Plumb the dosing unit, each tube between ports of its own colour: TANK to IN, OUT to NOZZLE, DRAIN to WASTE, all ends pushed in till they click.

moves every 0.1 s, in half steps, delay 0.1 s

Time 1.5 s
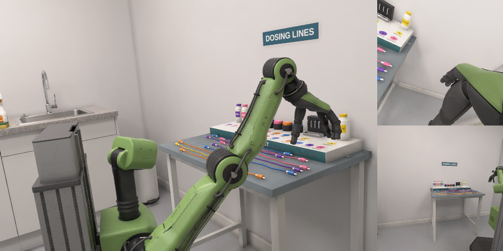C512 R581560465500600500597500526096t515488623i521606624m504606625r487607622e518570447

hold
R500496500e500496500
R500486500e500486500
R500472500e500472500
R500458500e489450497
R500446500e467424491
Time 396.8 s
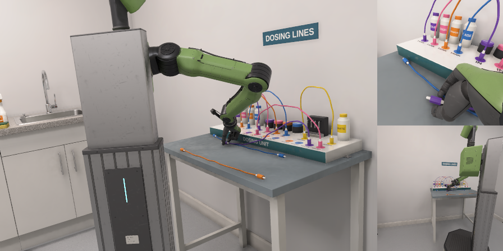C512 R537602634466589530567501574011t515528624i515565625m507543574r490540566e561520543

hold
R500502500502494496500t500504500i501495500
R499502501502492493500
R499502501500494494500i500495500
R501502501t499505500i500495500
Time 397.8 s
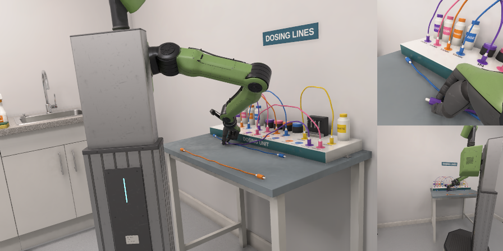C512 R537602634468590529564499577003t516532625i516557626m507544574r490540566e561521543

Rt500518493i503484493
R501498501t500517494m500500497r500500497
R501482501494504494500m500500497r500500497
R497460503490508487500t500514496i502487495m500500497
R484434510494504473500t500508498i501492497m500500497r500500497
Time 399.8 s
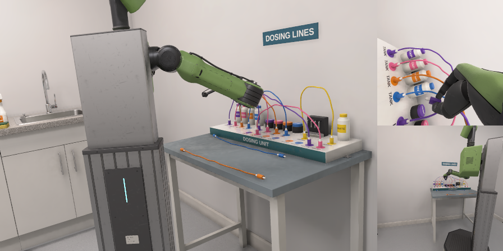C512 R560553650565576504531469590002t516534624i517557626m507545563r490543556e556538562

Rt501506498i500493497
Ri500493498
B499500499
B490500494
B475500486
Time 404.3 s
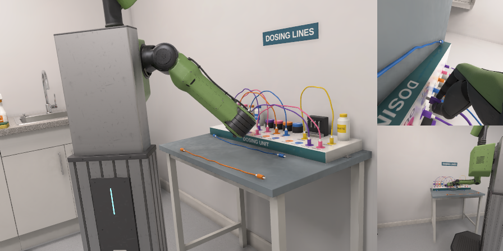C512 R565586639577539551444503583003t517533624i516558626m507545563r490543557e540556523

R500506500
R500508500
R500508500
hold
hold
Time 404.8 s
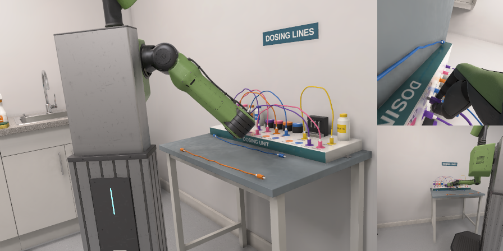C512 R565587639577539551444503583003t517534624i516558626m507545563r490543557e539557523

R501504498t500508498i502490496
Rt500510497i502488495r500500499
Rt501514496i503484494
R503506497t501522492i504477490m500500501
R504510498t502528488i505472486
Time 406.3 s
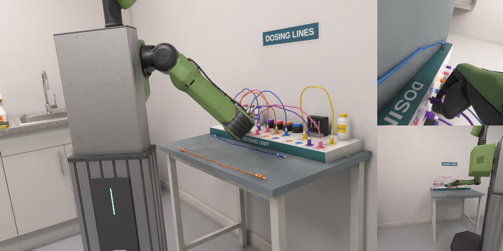C512 R565588639577539551444503583004t515533624i516559626m507545563r490543556e539557523

R503490500
R502484501
R502480501502500501500i500500499
R502480501
R502486501
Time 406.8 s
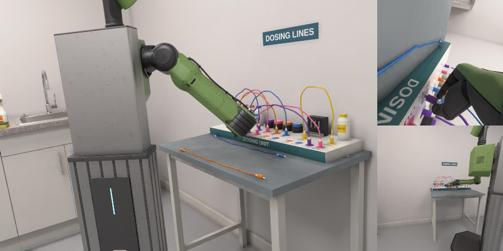C512 R566585639577539551444502583005t516532624i516560625m507545563r490543556e541554523

Rm500499503r500499503
Ri499501500m500499504r500499505
Rm500497506r500499505
Rt499500500m499500507r500499506
Rr500499505
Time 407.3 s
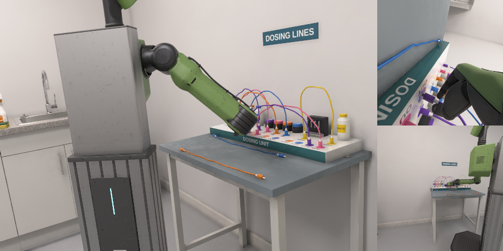C512 R566584639577539551444502583004t516532624i515561625m507542569r490541561e541554523

Rm499501503r500499504
R499500502m500500502
Rm500500502r500500501
R499500502500500500500m500500502r500500501
Rm500500502
hold
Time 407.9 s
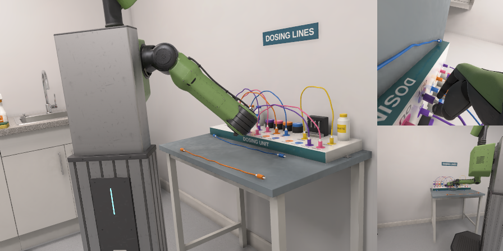C512 R566584639577539551444502583005t515532624i515561625m506543574r490540566e541555523

Rt500504500i500497500
R501500498
hold
Rt500499500i500496500
hold
Ri500496500
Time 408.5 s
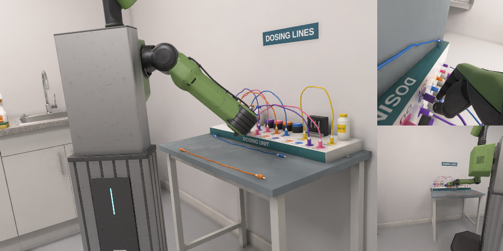C512 R566584639577539551444502583001t515534624i516556625m506543574r490540566e541554523

Ri500496500
Ri500496500
hold
Rt501509498i501492497m500500499r500500499
Rt502517495i503485493m500500497r500500497
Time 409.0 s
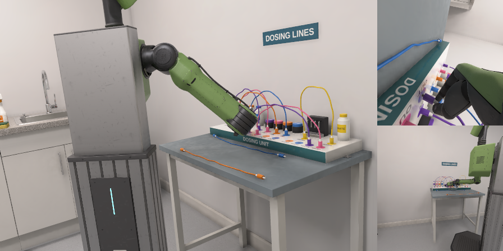C512 R566584639577539551444502583000t515534624i516553626m506543574r490540566e541554523

hold
Rm500500497r500500497
Rm500500497r500500497
Rm500500497
Rt501516494i502484493m500500497r500500497
R500502500t502519493i503481491m500500497r500500497
R500502503500502500500m500500497
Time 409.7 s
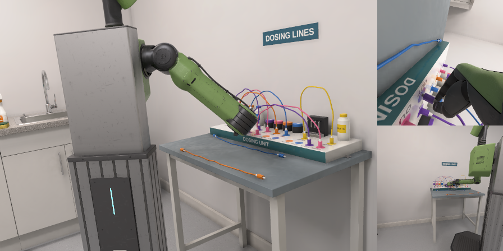C512 R566584639577539551444502583000t515536624i516553625m506543568r490540560e541554523

R502506501m500500497r500501497
R504512498500500500500t503522491i505478489m500500497
R508518494500498500500t503525489i505475487m500501498
R512522492t505528487i506472485m500501498r500501499
R514526491499498502500t506531485i507469482
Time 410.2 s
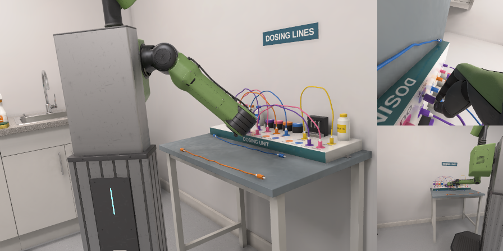C512 R566585639576538552443501582000t513537624i517553625m506544564r490541557e541555523

R515532489i506469483m500501499r499502499
R515534489t505525489i505473487
R512532489494502500500t504520492i504478490m500500501r500500501
Rt503514495i503482493m500500502r500499502
R514532491t503509498i502487496m500499503r500499503
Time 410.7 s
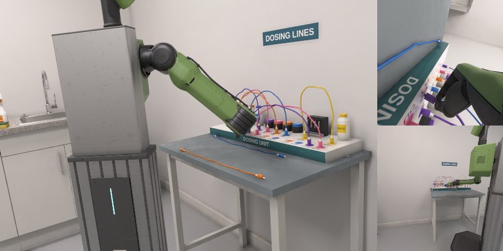C512 R567585639575537554441500581000t513539623i516554626m506545563r490543556e541554523

Rt502507498i501488496m500499504r500499503
Rt501508498i499486495r500499503
Rt503511497i503484494
Ri503483494m500500501
R514524493t503512496
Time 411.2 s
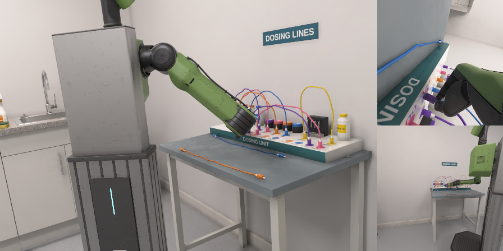C512 R566586639575537554441500581000t513539624i516555626m506544568r490541560e541555523

R505510497496504502500t503506498i502489496m500500502r500500502
R497498503496506502500t502497500i500501499m500500504r500499504
R496494502t502490500i499510499m500500506r500499505
R494494498497502500500t501490500i499512499
R488494492497500500500t501491500i499512499
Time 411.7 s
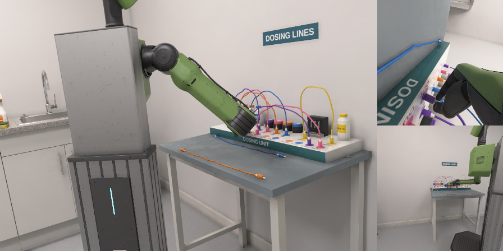C512 R566585639576539551444502583006t515531624i516561625m506544574r490540565e541555522

R481494488496498502500t500496501i499505500
R475492483496498502500t500499500i500501500
R469490478495498503500
R457478470492498503500t500501500
R451468465490502505500
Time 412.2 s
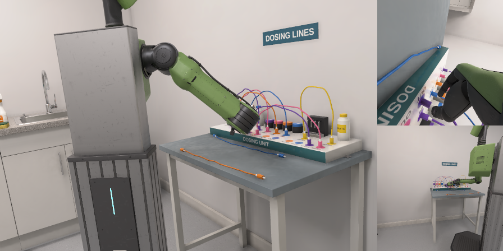C512 R558583634575543550443504582012t515528624i515566625m506544574r490540566e543551519

R474462466491518513500
R502464467494538524500
R519464466497550527500
R522466463502554525500
R520468456503554524500
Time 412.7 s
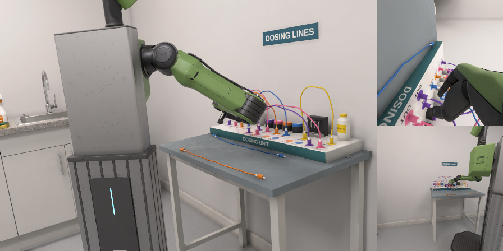C512 R558574624577559525470500595012t515528624i515566625m507544574r490540566e549543519

R520472451506554521500
R518474449505554518500
R517480451508550515500
R512484460508540512500
R508490470505530507500
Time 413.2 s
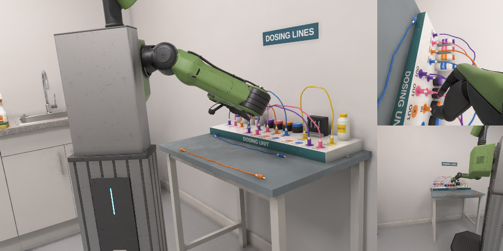C512 R562569611571570496514492599012t515528624i515566625m506544574r490540566e554537521

R503494484502518504500
R501498493
hold
hold
hold
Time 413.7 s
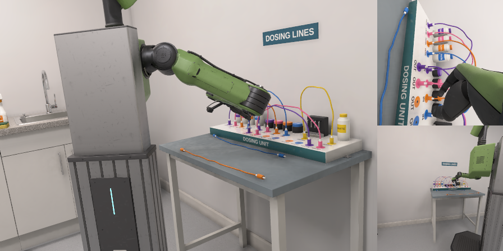C512 R562568608569572491522491597012t515528624i515566625m506544574r490540566e553538521

B491500503
B477500509
B460500514
B449499517
B443499519
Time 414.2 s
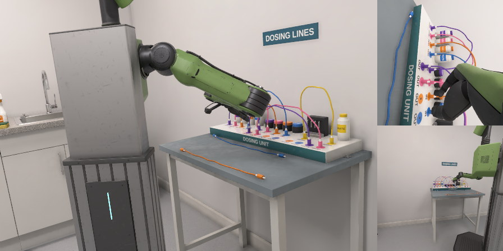C512 R557568600570571493518492598012t515528624i515566625m506544574r490540566e551538512

B444499520
B451499516
B464500513
B480500506
R500502506500500500500
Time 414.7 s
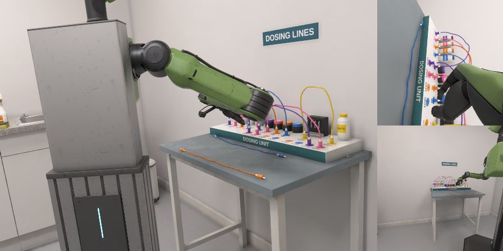C512 R550568583570571497513491599012t515528624i515566625m507544574r490540566e549538496

hold
hold
hold
hold
hold
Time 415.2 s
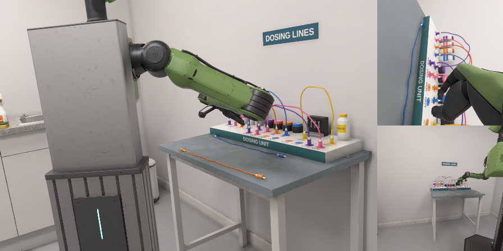C512 R550568584570572497513491599012t515528624i515566625m506544574r490540566e550538496

hold
R514508495500512503500
R529514487500524506500
R549526479501540507500
R564534475501550507500
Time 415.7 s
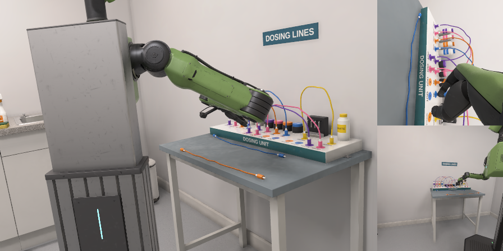C512 R556571581566574487528491596012t515528624i515566625m506544574r490540566e548540497

R569540471501556510500
R567538469501558507500
R566540468501558507500
R570542469501556507500
R578554475503554506500
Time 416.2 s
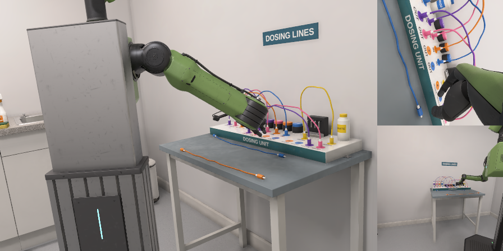C512 R572582573546578459572494569012t515528624i515566625m506544574r490540566e545546502

R583562482503546506500
R557566487503528506500
R524558491503510506500
R504534493
hold
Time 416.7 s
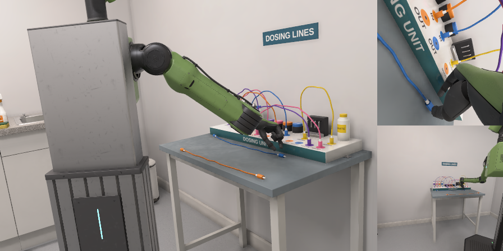C512 R583597569531581451586498551012t515528624i515566625m507544574r490540566e541551506

R500500500501498499500
hold
hold
R499498484493508501500
R499498467484516501500
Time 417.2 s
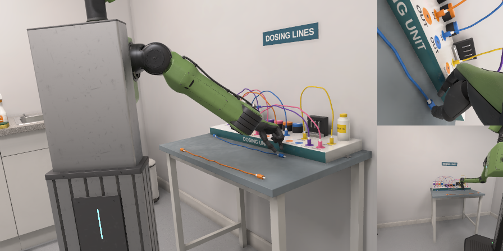C512 R584597568531581450586498551012t515528624i515566625m506544574r490540566e541550506

R498496458482522501500
R497494456482522501500
R495492457480522502500
R493492460482520504500
R495494474489514503500
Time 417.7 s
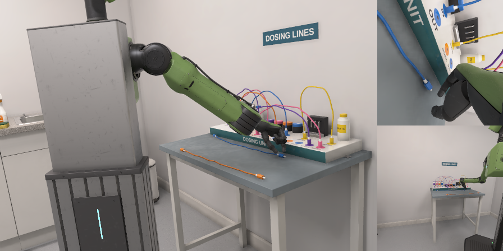C512 R582595557519572433594507533012t515528624i515566625m507544574r490540566e541551508

R497498489
hold
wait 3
R503498500
hold
R501500499500500500500
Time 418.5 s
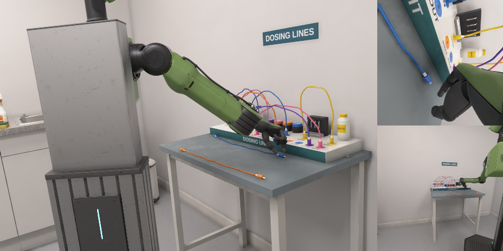C512 R582595555517570431595508531012t515528624i515566625m506544574r490540566e541551508

hold
hold
R510516507501502504500
R520530512501506507500
R517534512503504509500
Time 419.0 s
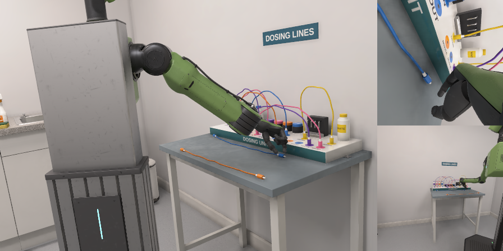C512 R583597556515571431595509530012t515528624i515566625m506544574r490540566e540552510

R507526504
R487516493
R469506482500500497500
R460502478
R461498476
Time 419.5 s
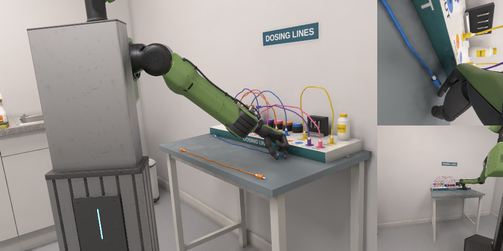C512 R581602555512572431595511528012t515528624i515566625m507544574r490540566e538554508

R474494484500496497500
R488486490502492493500
R492470491504486490500
R489460491506482486500
R492470494504486490500
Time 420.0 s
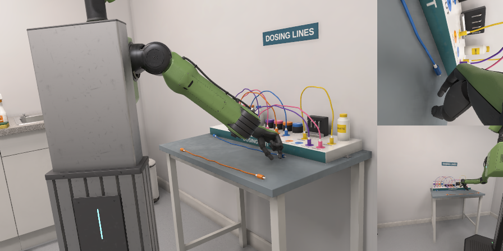C512 R576598551522572434593504536012t515528624i515566625m506544574r490540566e541550499

hold
R499500501
hold
R501500504501500501500
R515504533508494503500
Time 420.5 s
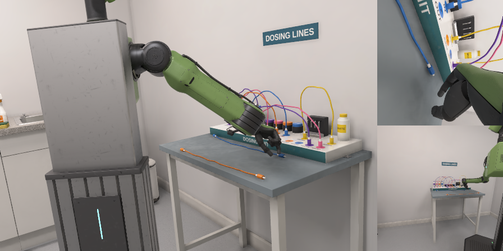C512 R576595551527572436592501540012t515528624i515566625m506544574r490540566e542549498

R529508566515486505500
R539508584521480505500
R537504583520480503500
R524500554513486502500
hold
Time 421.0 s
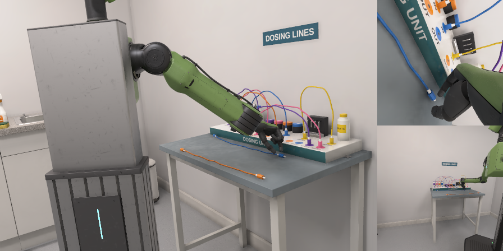C512 R583597568531581450586498551012t515528624i515566625m506544574r490540566e541550506

hold
hold
R504516493503500500500
R507532487
R506532486501500501500
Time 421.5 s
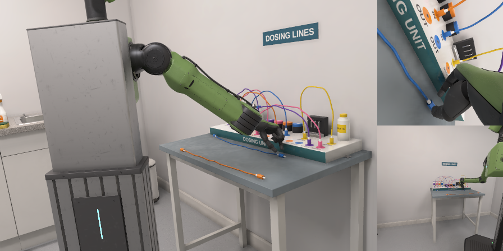C512 R584599568532582452585497552012t515528624i515566625m506544574r490540566e541551504

R503522492
hold
hold
hold
R500502500500500500500t502504500i500497500
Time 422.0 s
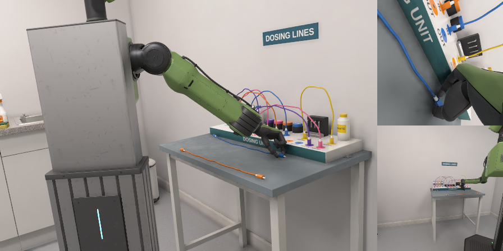C512 R585602567531582453585498552011t514529624i515566625m507544574r490540566e541551504

Rt501504500
Rt502505500i500496500
R501502499t501505500i500496500
Rt501505500i500496500
Rt502505500i501495500
Ri501495500
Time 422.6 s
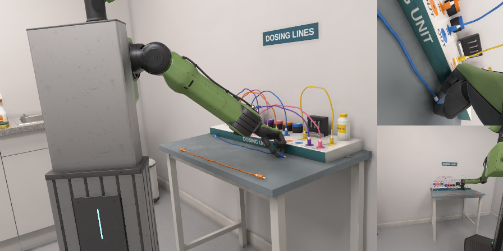C512 R585602567531582453585498552004t513534625i515562626m507544574r490540566e541551504

Rt501502499i500498499
Rt502508497i501492497m500500499r500500499
Rt502514495i502486495m500500497r500500497
Rt503518494i503483494
Rm500500497r500500497
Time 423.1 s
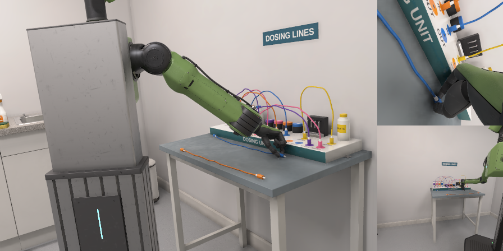C512 R585602567531582453585498552001t514536624i516560625m507544573r490540564e541551504

Rt502516494m500500497r500500497
Rm500500497
Rm500500497r500501497
R499498499
R497476497497502497500t502515495m500500497r500501497
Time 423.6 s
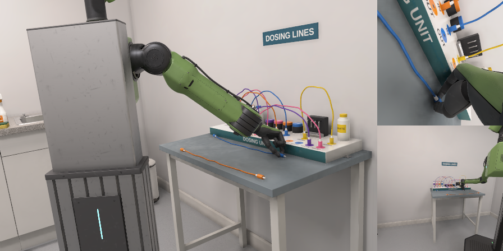C512 R585602567531582453585498552000t514537624i516560625m507544568r490541559e541551503

R493446496497504491500t502513496i502486495m500500497
R480408491506510483500t501508498i501491497m500500497r500501498
R475386485513516476500t501506498i501493498m500500497
R501378501516518476500t501509497i501491497m500501498r500501499
R540380522515516478500t502511497i502490497m500501498r500501499
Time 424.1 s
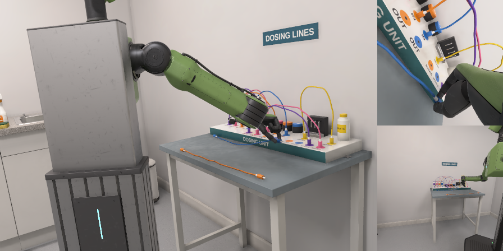C512 R583580565539580455588481543002t514535624i516560625m507544564r490542557e548542502

R568386537515516481500t502513496i502488496
R580388535515516483500t502514495i502486495
R579386527514516486500t502515494i502485494
R575382517515514486500t502514495i502486495
R568378507517514486500t503515495i503485495
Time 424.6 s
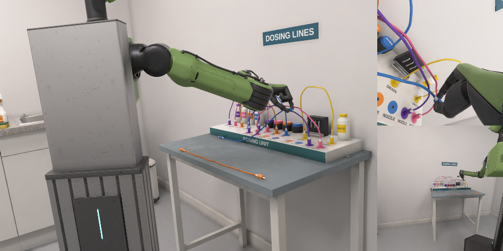C512 R601551573544580459590465527001t514536624i516559625m507545563r490543556e554530513

R561372500520516486500t503516494i503485494
R551368493520516486500t502511497i502489497
R543368487523514486500t502509497i501491497
R539372480522512488500t502507498i500494498
R537382473521512491500
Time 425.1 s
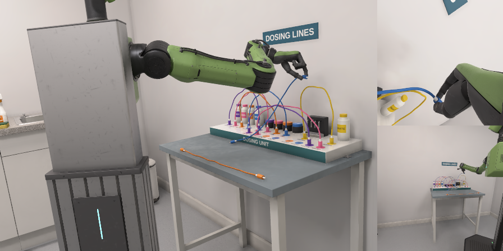C512 R615518572548582469587452507002t514536624i516560625m507545563r490543556e558515516

R532406473516510493500m500500501
R523434478511506495500
R513464488506502497500
hold
hold
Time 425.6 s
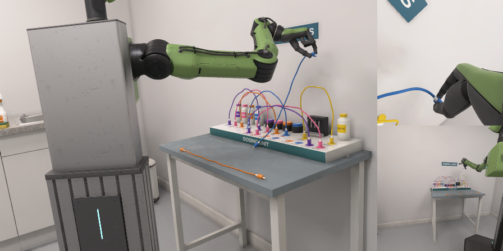C512 R620503567549583474586449498002t514536624i516560625m507545563r490543556e559509516

hold
hold
hold
B503500505
B509500515
B516500527
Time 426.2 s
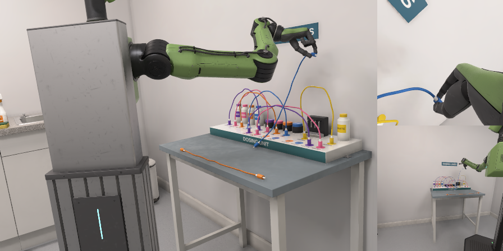C512 R620503569549583474586449499002t514536624i516560625m507545564r490543556e559509520

R497502508 B522501538
B528501548
B533502556
R497500502 B537502563
B541503571
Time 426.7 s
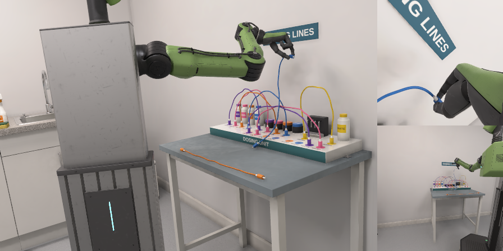C512 R604503612553583482585449513002t514536624i516560625m507545564r490543556e551509557

B544503576
R495498503 B547503581
R495498503 B548504582
B548504584
B547504583
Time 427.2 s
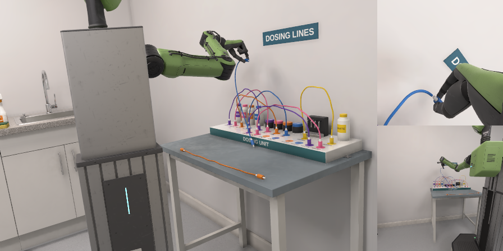C512 R560503679555583498578449537002t514536624i516560625m507545564r490543556e525509612

B546504580
B543503576
B540503569
B536503562
B532502555
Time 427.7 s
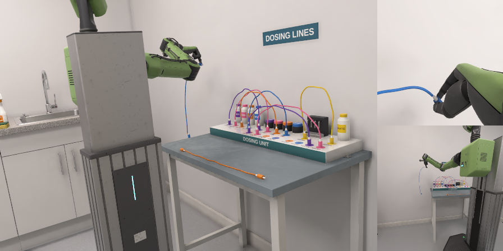C512 R502503730554583513565449557002t514536624i516560625m507545564r490543556e488509654

R500498498r500500501 B527502545
Rt500503499i500497499 B521501535
R504498498t499496502i499503502m499498511r500497510 B514501525
Rt500497501i500503501 B507501513
R508496497t501504499i501496499m500499506r500498506 B504501503
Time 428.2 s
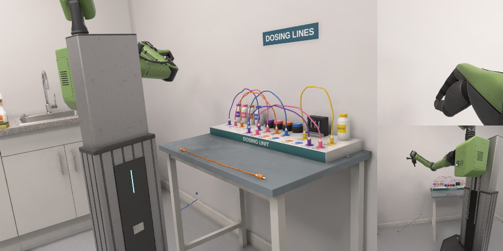C512 R469503748552583520557449565000t515540623i516556625m506543569r490541561e469509668

Rt500499500i500501500m500501503r500500503 B509501488
Rt500505499i500495499m500501499r500500499 B518500471
R496502504500500500500t501509497i501490497m500500497r500500497 B529500451
R498504504500502500500t501513495i502486495m500500497 B536499436
R500502502500500500500t500497501i500502501m500500502r500500502 B491500514
